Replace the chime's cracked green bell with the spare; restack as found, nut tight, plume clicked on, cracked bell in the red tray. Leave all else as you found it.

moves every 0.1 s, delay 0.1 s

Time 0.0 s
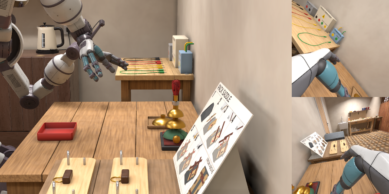C513 R459575695562576481469501405119t521486652i530630654m506630655e381462669 L457592846565532431431485429119t521513652i530370654m506370654e324647899

hold
R500498500 L500498500e501501496
R500493500e500501491 L500493500e502502487
R500487500e500500485 L500486500e503499480
R499482499e500495485 L500481499e503493479
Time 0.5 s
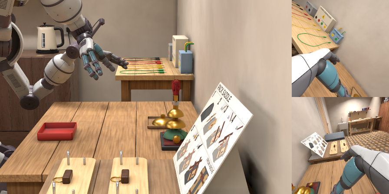C513 R459573695562576480469500405119t521486652i530630654m506630655e381462668 L457590846565532431431485429119t521513652i530370654m506370654e325648897

R499477499e499490487 L500476499e505488480
R500473500e496487488 L500472500e507485482
R500474501500500499500e497486491 L500473500e506484485
R501477501e498486493 L500476500e503484488
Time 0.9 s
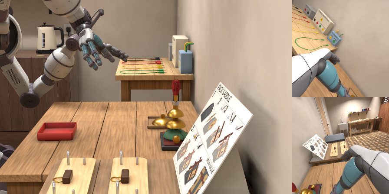C513 R458561695562576481469501405119t521486652i530630654m506630655e379457661 L457577846565532431431485429119t521513652i530370654m506370654e328641887

R501479500e499486494 L500479500500500499500e502484489
R500480499e499486495 L500480500e501484490
R500480500e499485495 L500479500e502483491
R500480500e500485496 L500479500e502482491
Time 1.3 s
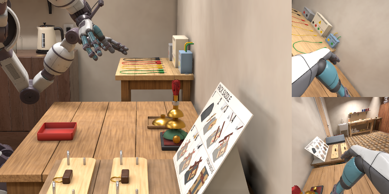C513 R458553695562576481469501405119t521486652i530630654m506630655e379452659 L457570846565532431431486429119t521513652i530370654m506370654e329636884

R500479500e500484496 L500479500e502482491
R500479500e499484496 L500479500e502481491
R500479500e500484496 L500479500e502481491
R500480500e500484496 L500480500e501481491
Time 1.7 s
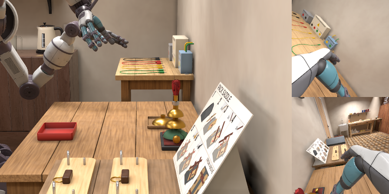C513 R458544695562576481469501405119t521486652i530630654m506630655e379445658 L457560846565532431431486429119t521513652i530370654m506370654e330629880

R500480500e500484496 L500480500e501481491
R500480500e501485496 L500481500e500481491
R500479500e501484496 L500480500e500481489
R500481500e502484496 L500481499e499481487
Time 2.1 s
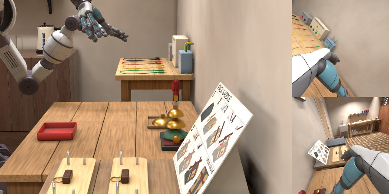C513 R458535695562576481469501405119t521486652i530630654m506630655e379439656 L457552846565532431431486429119t521513652i530370654m506370654e330621877

R501486500e506485497 L500486499e496482486
R501492500500500501500e508490498 L500493500500500501500e494487485
R501498501e506497498 L501500501e497495487
L501503500
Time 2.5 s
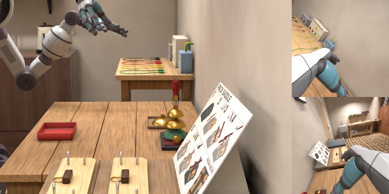C513 R459530695562576480469501405119t521486652i530630654m506630655e381433655 L457547846565532431431485429119t521513652i530370654m506370654e328614871

R500501500
hold
hold
L494500498505502502500
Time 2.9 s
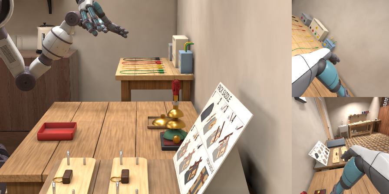C513 R459531695562576480469501405119t521486652i530630654m506630655e382433655 L457548846564532431431485429119t521513652i530370654m506370654e328614869

L489503496509505504500
L485504495512508505500
L484505494513509505500
L483505493514509506500
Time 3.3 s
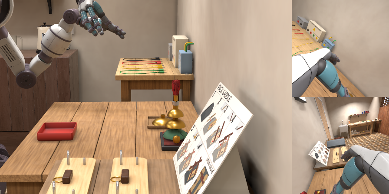C513 R459531695562576481469501405119t521486652i530630654m506630655e382433654 L452550844557545431426490433119t521514652i530370654m506370654e327611876

L483506493514509506500
L483505493514509506500
L483505492514510506500
L483505492514510506500
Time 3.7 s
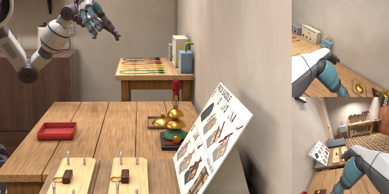C513 R459531695562576481469501405119t521486652i530630654m506630655e382433655 L444553841544563436419497442119t521514652i530370654m506370654e327606887

L483506492514509506500
L483506492514509506500
L483506492514509506500
L483506491514509507500
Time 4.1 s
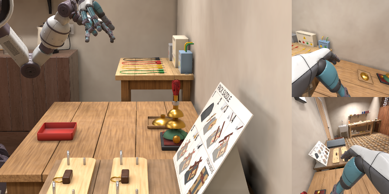C513 R459531695562576480469501405119t521486652i530630654m506630655e382433655 L436557838530578445412500453119t521514652i530370654m506370654e329599895

L484506492514509507500
L485505492513509506500
L487505494511507505500
L492503497506504503500
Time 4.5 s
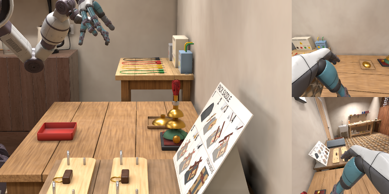C513 R459531695562576480469500405119t521486652i530630654m506630655e382433655 L429560835516590459407500464119t521514652i530370654m506370654e333593901

L498501499502502501500
L500499500
hold
hold
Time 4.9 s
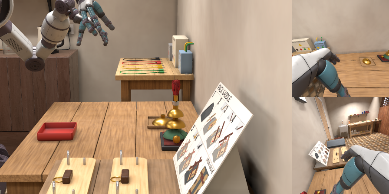C513 R459531695562576480469501405119t521486652i530630654m506630655e382433655 L427560834514591462406500467119t521514652i530370654m506370654e335591903

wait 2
R499502501501500501500
R498507503504500501500
R496512506507501502500e500505495
R494516509509501503500e500505495
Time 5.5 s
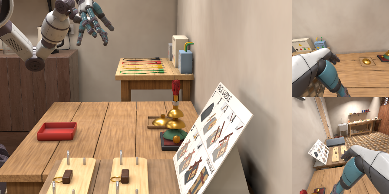C513 R458534697560578484469505405119t521486652i530630654m506630655e382435653 L427560834514591462406500467119t521514652i530370654m506370654e335591903

R493519513512501504500e500508493
R491524517515502505500e500512489
R489526521518503506500e500514488
R486528526521503506500e499516486
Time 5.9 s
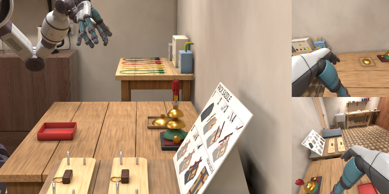C513 R454544704555584499465522409119t521486652i530630654m506630655e382439650 L427560834514591462406500467119t521514652i530370654m506370654e334591903

R485527531524504507500e498518484
R483526537526505508500e498522482
R482523543528506508500e499525482
R482519549531507508500e498527481
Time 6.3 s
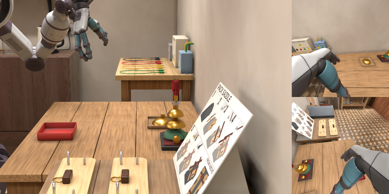C513 R447554718548585522456545422119t521486652i530630654m506630655e382444645 L427560834514591462406500467119t521514652i530370654m506370654e334591903

R482513554533509508500e497529480
R483506557535510509500e497532480
R485497559536511510500e497535479
R489488560537513510500e498537479
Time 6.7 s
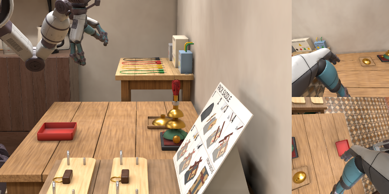C513 R440558742544572554441568457119t521486652i530630654m506630655e382455638 L427560834514591462406500467119t521514652i530370654m506370654e335591903

R493481559538516510500e498541480
R499472555538517511500e498543481
R504465550539518512500e497546481
R511459543539520513500e498548484
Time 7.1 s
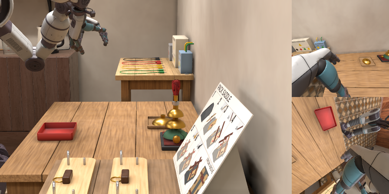C513 R438547767550545574426566511119t521486652i530630654m506630654e383469632 L427560834514591462406500467119t521514652i530370654m506370654e334591903

R517456534538522514500e498551485
R523455525536523516500e499552487
R528457516535524517500e500553490
R532461507534525518500e500554492
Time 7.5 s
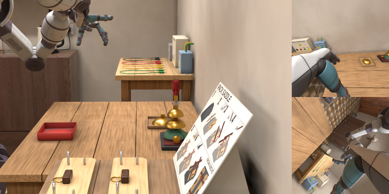C513 R446528780568520570427529562119t521486652i530630654m506630654e382486626 L427560834514591462406500467119t521514652i530370654m506370654e335591903

R535467498532525519500e500554494
R536475491530525520500e499552497
R536485485528524522500e501551500
R537494480526525524500e501550502
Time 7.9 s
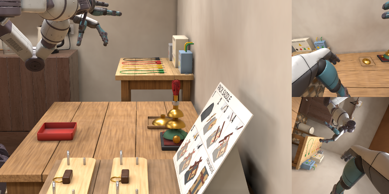C513 R461515778585516550454478586119t521486652i530630654m506630654e382504624 L427560834514591462406500467119t521514652i530370654m506370654e334591903

R534504478523524525500e501549503
R528512478520522525500e502546506
R522520479518521525500e501544506
R517526480516519525500e500541507
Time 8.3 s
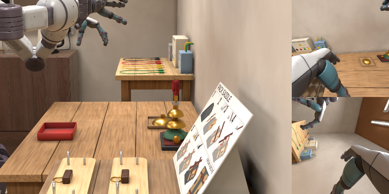C513 R474519768588537529498441581119t521486652i530630654m506630654e383522625 L427560834514591462406500467119t521514652i530370654m506370654e335591903

R511530483514517525500e501538509
R506534486511516525500e502535510
R500535489509514524500e502533511
R496535492507512523500e502530511
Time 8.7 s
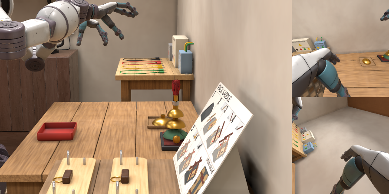C513 R478533761575563519540434564119t521486652i530630654m506630654e383538629 L427560834514591462406500467119t521514652i530370654m506370654e335591903

R492534494506510523500e502527511
R490530497505508521500e502523510
R488528498504507519500e502521509
R487525500503505517500e502519509
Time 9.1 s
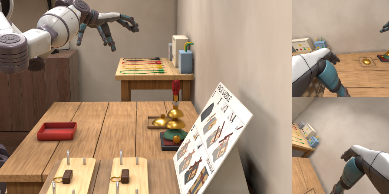C513 R473550758551584516569448550119t521486652i530630654m506630654e383552634 L427560834514591462406500467119t521514652i530370654m506370654e334591903

R487521500502504514500e501515508
R488517501501503512500e502512507
R489515501501503511500e502510507
R491511501500502508500e502508505
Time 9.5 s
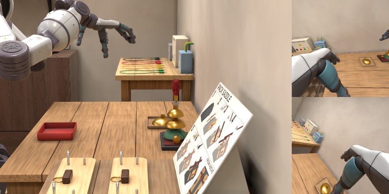C513 R467558758535592517580461545119t521486652i530630654m506630654e384558637 L427560834514591462406500467119t521514652i530370654m506370654e335591903

R493507501500501505500e501505503
R496505501500500504500e501503502
hold
hold
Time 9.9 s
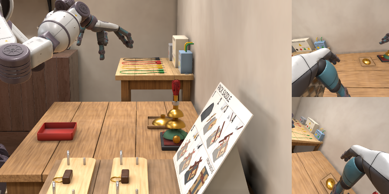C513 R465561759530594516583466545119t521486652i530630654m506630654e384559638 L427560834514591462406500467119t521514652i530370654m506370654e335591903

hold
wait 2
Li499500500m500506500
Li496500500m500535495
Li494500499m501565470
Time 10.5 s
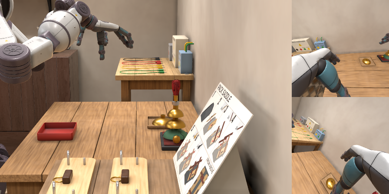C513 R465561759530594516583466545119t521486652i530630654m506630654e384559638 L427560834514591462406500467118t521514652i529371654m506380654e334591903

Li493500499m502564449
Lm503539446
Lm502514466
hold
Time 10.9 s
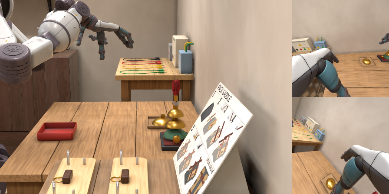C513 R465561759530594516583466545119t521486652i530630654m506630654e384559638 L427560834514591462406500467086t521514652i522371653m508444601e334591903

Lm500501496
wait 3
Ri501500500
Ri502500500m501500500
Ri503500500m503500500
hold
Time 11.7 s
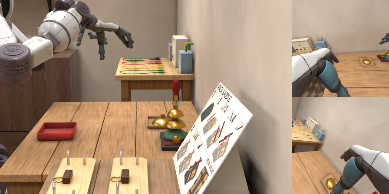C513 R465561759530594516583466545119t521486652i532629654m507630654e384559638 L427560834514591462406500467085t521514652i522370653m508446593e334591903

Ri502500500
hold
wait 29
B500497498
B501492495
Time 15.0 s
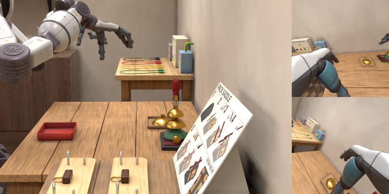C513 R465561758530594516583466545119t521486652i534629654m509630654e384559638 L427560834514591462406500467085t521514652i522370653m508446593e335591902

B502487493
B502482490
R501501498 B503478488
B503474485
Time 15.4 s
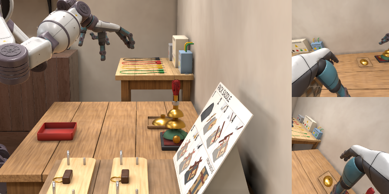C513 R467561749530594515584466543119t521486652i534629654m509630654e384559632 L432560826513591461405500469085t521514652i522370653m508446593e339591898

B504471484
B504468482
B504466480
B504464479
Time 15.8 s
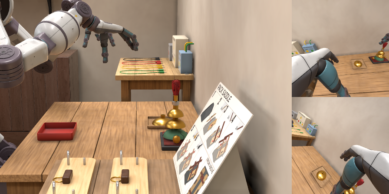C513 R472561730531594514586466539119t521486652i534629654m509630654e383559617 L440560808511591461403500474085t521514652i522370653m508446593e351591885

L500500499 B504462478
B504461478
B504461478
B505462478
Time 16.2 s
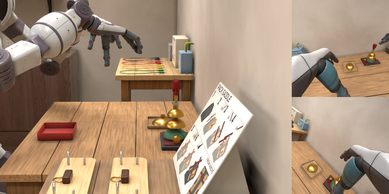C513 R477561700532594512588466532119t521486652i534629654m509630654e379559593 L451560781508591460402500481085t521514652i522370653m508446593e369591862

B505463479
B504465480
B503467481
B503469482
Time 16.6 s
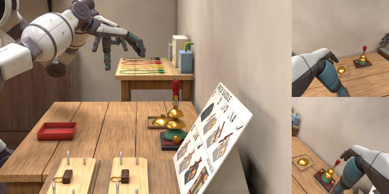C513 R480561676532594510590466527119t521486652i534629654m509630654e375559574 L458560758505591460401500487085t521514652i522370653m508446593e381591844

B504472484
B503476486
B503480489
B502484491
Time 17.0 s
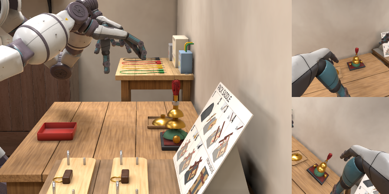C513 R480561658533594509591466523119t521486652i534629654m509630654e372559562 L463560741504591460400500491085t521514652i522370653m508446593e390591831

B501489494
B501494496
hold
hold
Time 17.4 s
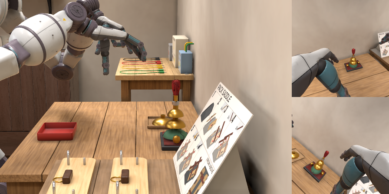C513 R480561653533594508591466522119t521486652i534629654m509630654e371559558 L464560736503591460400500492085t521514652i522370653m508446593e392591827

hold
hold
hold
hold
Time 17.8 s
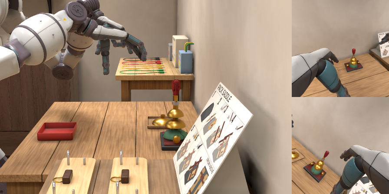C513 R480561654533594508591466522119t521486652i534629654m509630654e371559558 L464560737503591460400500492085t521514652i522370653m508446593e392591827

hold
hold
hold
hold
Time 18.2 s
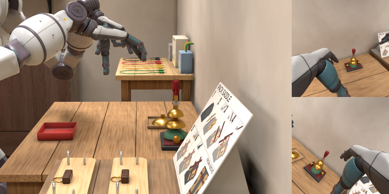C513 R480561654533594508591466522119t521486652i534629654m509630654e371559558 L464560737503591460400500492085t521514652i522370653m508446593e392591827

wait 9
R507503500t500502501i500495501m500498500 L508503497t500498501i500509502
R515508499t500505501i500491501m500494500 L518506494t500494501i500513502
R526514498t500509501i500489500m500491500 L531511490t500491501i500515501
R535518497t500511501i500490500m500489500 L542515487t500489501i500512500
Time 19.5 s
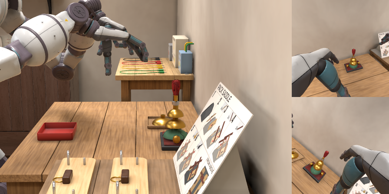C513 R484563654533594508591466522115t521489652i534622655m509627654e374562560 L469562735503591460400500492078t521511652i522381654m508446593e394590824

R542521498t500512501i500490500m500489500 L548518485t500489501i500511500
R545523498i500490500m500489500 L551518484i500510500
R545523497t500504499i500489500m500489500 L551518483t500496498i500511500
R545523497t500501498i500489500m500489500 L551518484t500494499i500511500
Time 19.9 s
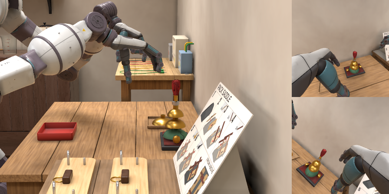C513 R500570653532594508592467522090t522502655i533611655m509615654e381567566 L486568730502592460400499493059t522499654i522393654m508446593e400590818

R545523497t500504499i500489500m500489500 L551517483t500491499i500511500
R546524497t500508500i500489500m500489500 L551518483t499490500i500511500e519493479
R546523497t500510500i500489500m500488500 L552518484t500489500i500505500e519491479
R545523497t500511500i500495500m500488500 L550518484t500489500i500504500e519491476
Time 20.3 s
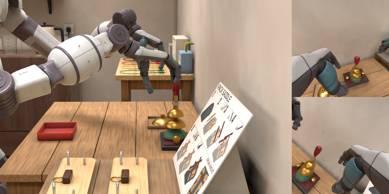C513 R519580652532594508592467522072t522506653i533597655m509601655e390574575 L508576723502591460400499493044t521490653i522407654m508446593e408587808

R542521498t500510500i500495500m501495500 L544518481t500488500i500504500e517493474
R538520498t500510500i500497500m501496500 L536520478t500489500e516489483
R530515498t500511500m500497500 L525522476t500498500e513488491
R520509498t500503500i500498500 L515520475t501486498i502516497m500500497e508494490
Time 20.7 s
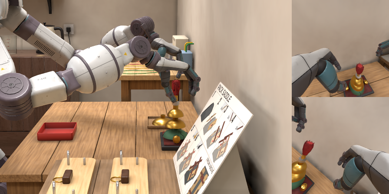C513 R537589651532594508592467522051t522519654i533590655m509591655e400577584 L526584715501591460400499493028t521477653i522412654m508446593e416583799

R509504499t501515497i499491498m499490497 L506519477t500500501i500501500m501500500
R502501499t500501500i500499500m500499500 L502514481t500497501m500500501
Rt500502500 L500507489
Rt499497501i501505501m500505502 Lt500499500
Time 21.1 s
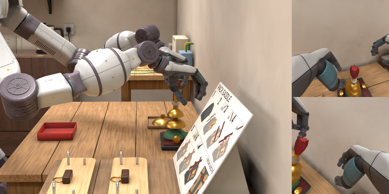C513 R542592650533594508592466522035t522529653i533585654m509585653e403578587 L531592705502591459400500493022t521472654i523415654m509446593e419582793

hold
Rm500501500 Li500499500
hold
hold
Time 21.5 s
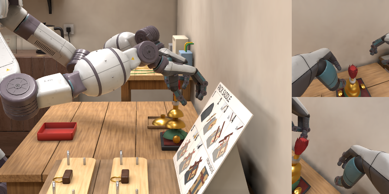C513 R542592650533594508592466522040t521527653i534588655m509588655e403578587 L531592705503591459400500492021t522471653i522413654m508446593e419582793

L498503495
L496507490
L495511485
L494512483
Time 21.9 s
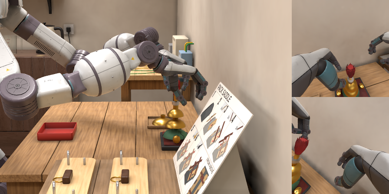C513 R542592650533594508592466522040t521527653i534588655m509588654e403578587 L530595701503591459400500493021t522471653i523413654m508446593e418584791

L495511484
L497508487t500497500i500501500
L499505489t500495500i500504501
L500504490
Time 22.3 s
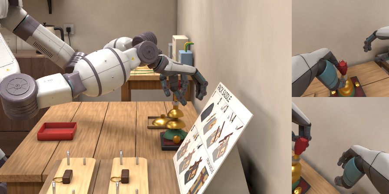C513 R542592650533594508592466522040t521527653i534588655m509588654e403578587 L528598696503591459400500492020t522470653i523413654m508446593e417585788

L500502494t500499500i500501500
Lt500493499i501506499m500500498
Lt499500500i500502500m500500499
Lt499497500i500505500
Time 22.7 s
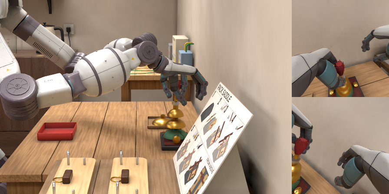C513 R542592650533594508592466522040t521527653i534588655m509588654e403578587 L528599693503591459400500492011t522464653i523419655m508446592e418586786

Lt499497500i500504500m500500501
Lt500496500i501506500
Lt500495500i500503500
Lt500496500i500500499
